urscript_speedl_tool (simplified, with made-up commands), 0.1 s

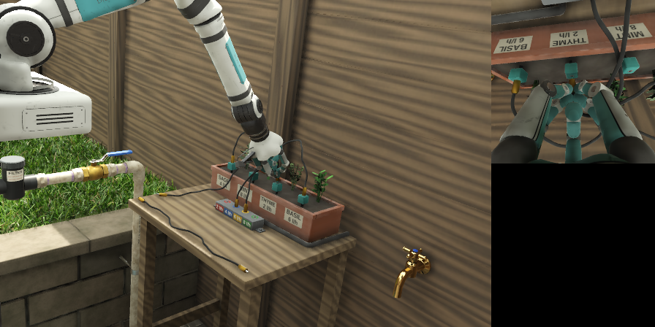R 146 467 1417, 46 80 40, 18 -52 83, 12, tips 0 -15 147, 14 -5 148, 5 4 140, 13 -17 93, -6 -4 140. Camera 1432, 3 31 95, 100 -10 0

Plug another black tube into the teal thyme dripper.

speedl(in_tool([0.001, 0.003, 0.015, 0.00, 0.00, 0.00]), a=5)
rq_move(230)
set_thumb([0.000, 0.000, 0.000])
set_index([0.000, 0.000, 0.000])
set_middle([0.000, 0.000, 0.000])
set_ring([0.000, 0.000, 0.000])
set_little([0.000, 0.000, 0.000])
